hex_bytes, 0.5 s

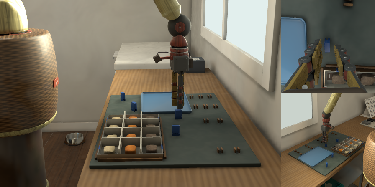R 134 407 1279, 0 100 0, 9 0 -100, 26. Camera 487, -1 28 96, 100 2 0

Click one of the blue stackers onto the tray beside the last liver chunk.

7FE7FC93A7FE7F182FFFF
